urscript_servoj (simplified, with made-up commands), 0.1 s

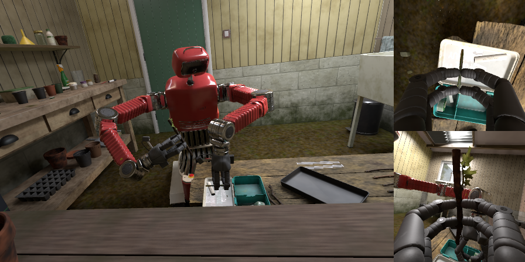R joints 125 34 -121 74 44 80 129, 675 -51 289, -18 90 39, 97 8 24, 6, tips 18 -11 129, 18 10 129, -18 11 130, -18 -10 130. L joints 124 17 -96 67 -84 81 -130, 745 65 96, 3 -10 -99, -100 -1 -3, 0, tips 18 9 130, 18 -7 130, -18 -8 131, -18 8 130. Torso joints 24. Camera 1389 -2 594, -93 0 -37, 5 99 -11
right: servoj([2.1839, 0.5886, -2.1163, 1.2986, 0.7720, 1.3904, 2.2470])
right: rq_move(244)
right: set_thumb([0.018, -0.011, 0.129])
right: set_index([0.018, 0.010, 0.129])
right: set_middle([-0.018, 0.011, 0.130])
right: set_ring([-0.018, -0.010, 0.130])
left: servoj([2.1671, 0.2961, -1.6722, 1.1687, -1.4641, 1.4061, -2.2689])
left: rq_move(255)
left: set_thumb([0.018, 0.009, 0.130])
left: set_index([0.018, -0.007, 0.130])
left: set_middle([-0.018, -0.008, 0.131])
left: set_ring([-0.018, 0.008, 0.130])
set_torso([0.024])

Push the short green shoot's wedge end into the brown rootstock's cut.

right: servoj([2.1280, 0.5544, -2.0770, 1.2483, 0.7880, 1.4604, 2.2248])
right: rq_move(255)
right: set_thumb([0.018, -0.006, 0.126])
right: set_index([0.018, 0.002, 0.125])
right: set_middle([-0.018, 0.004, 0.126])
right: set_ring([-0.018, -0.003, 0.126])
left: servoj([2.1531, 0.3923, -1.5960, 1.2309, -1.3857, 1.3887, -2.3511])
left: set_thumb([0.018, 0.007, 0.129])
left: set_index([0.018, -0.003, 0.127])
left: set_middle([-0.018, -0.003, 0.127])
left: set_ring([-0.018, 0.003, 0.127])
